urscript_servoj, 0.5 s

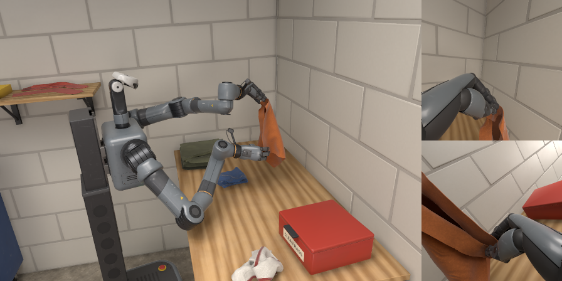R joints 22 40 -30 118 -19 -72 144, 654 -202 220, 88 38 -29, 39 -92 0, 0, tips 16 38 124, 24 54 125, 6 52 127, -13 48 121. L joints 109 4 -65 56 25 -103 130, 669 -158 456, 77 -14 -62, -43 -83 -35, 0, tips 14 -42 124, 23 -45 123, 6 -53 126, -13 -48 121. Torso joints 568. Base. Camera -79 -1425 844, 33 87 -37, 92 -38 -6
servoj([0.3909, 0.6974, -0.5248, 2.0643, -0.3238, -1.2585, 2.5076]) # right
rq_move(255) # right
set_thumb([0.016, 0.038, 0.124]) # right
set_index([0.024, 0.054, 0.125]) # right
set_middle([0.006, 0.052, 0.127]) # right
set_ring([-0.013, 0.048, 0.121]) # right
servoj([1.9011, 0.0642, -1.1378, 0.9769, 0.4283, -1.7893, 2.2773]) # left
rq_move(255) # left
set_thumb([0.014, -0.042, 0.124]) # left
set_index([0.023, -0.045, 0.123]) # left
set_middle([0.006, -0.053, 0.126]) # left
set_ring([-0.013, -0.048, 0.121]) # left
set_torso([0.568])
set_base([0.000, 0.000, 0.0000])

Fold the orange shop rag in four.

servoj([0.3778, 0.7092, -0.5135, 2.0760, -0.3164, -1.2447, 2.5000]) # right
set_thumb([0.023, 0.080, 0.101]) # right
set_index([0.022, 0.029, 0.112]) # right
set_middle([0.006, 0.036, 0.118]) # right
servoj([1.9023, 0.0623, -1.1386, 0.9734, 0.4286, -1.7890, 2.2772]) # left
set_thumb([0.023, -0.083, 0.100]) # left
set_index([0.022, -0.025, 0.112]) # left
set_middle([0.006, -0.038, 0.118]) # left
set_ring([-0.013, -0.047, 0.121]) # left
set_base([0.000, 0.000, 0.0001])
